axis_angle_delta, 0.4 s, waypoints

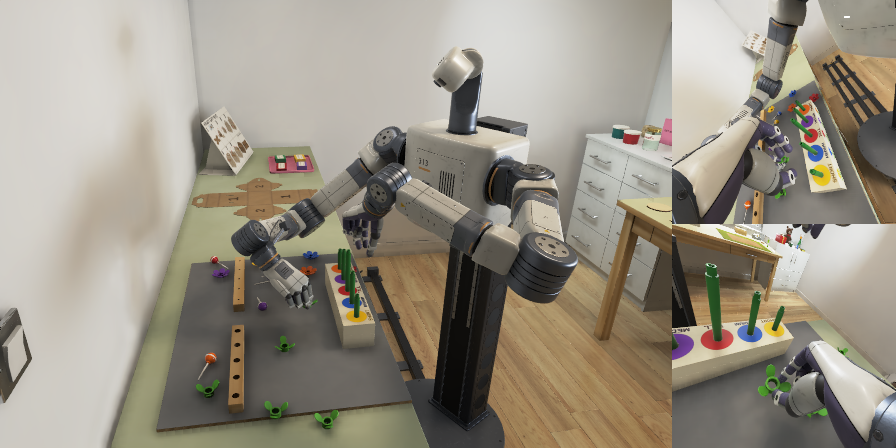R 481 -111 91, -29 -1 -96, -19 98 5, 3, tips 15 32 124, 16 57 126, 6 44 69, -10 41 61, -21 40 55. L 389 18 278, 2 -3 -100, 25 97 -2, 23, tips 15 -28 125, 24 -66 125, 6 -66 125, -10 -40 66, -21 -39 59. Base. Camera 1101 789 806, -57 -71 -41, -78 62 1

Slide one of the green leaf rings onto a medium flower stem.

right position: -5.0 -1.4 8.4; rotation: -0.01 0.05 -1.00 4.9; gripper: 0.0; thumb: 0.0 0.4 -0.1; index: 0.0 -0.5 -0.2; middle: 0.0 0.0 -0.1; ring: 0.0 0.1 -0.1; little: 0.0 0.0 0.0
left position: 0.0 0.0 0.0; gripper: 2.3; thumb: 0.0 0.0 0.0; middle: 0.0 0.0 0.0; ring: 0.0 0.0 0.0; little: 0.0 0.0 0.0
